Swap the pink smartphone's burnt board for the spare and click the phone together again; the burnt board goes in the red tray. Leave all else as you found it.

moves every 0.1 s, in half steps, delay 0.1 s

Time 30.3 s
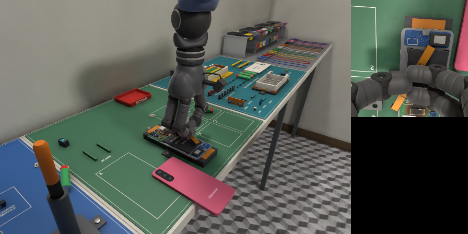C530 R508577372500600499438499422000t500492657i515505657m485507659e608443368

Ri500497499m500494498
hold
hold
hold
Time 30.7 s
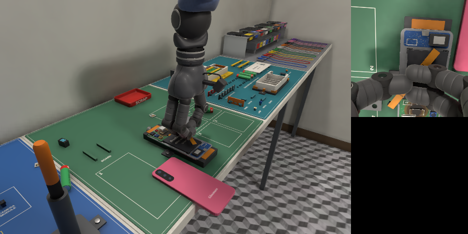C530 R508577372500600499438499422000t500492657i515504658m485506659e608443368

hold
R500496497
R501494498501498498500
R509494505501490498500e504494495
R519496511500480500500e517492496
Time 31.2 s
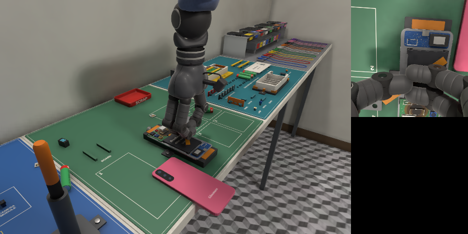C530 R508577372500600500438500421000t500492657i515504658m485505659e608442367

R537496524500464500500e534492497
R553496534500450500500e553508511
R566498543500438500500e568520521
R571500547500432500500e568514516
